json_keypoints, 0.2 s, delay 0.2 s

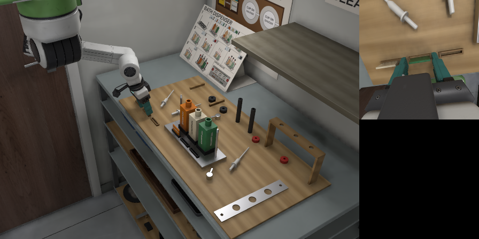R 678 221 39, 26 0 -97, 1 -100 0, 56. Base. Camera 154 -934 950, 41 68 -61, 86 -51 0
{"arm": {"points": [646.5, 220.5, 154.4, 677.6, 258.8, 38.7, 678.2, 183.2, 38.5]}, "base": [0.0, 0.0, 0.000]}

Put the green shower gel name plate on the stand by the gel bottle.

{"arm": {"points": [646.4, 220.5, 154.4, 677.7, 248.4, 38.7, 678.1, 193.6, 38.6]}, "base": [0.1, 0.0, 0.000]}
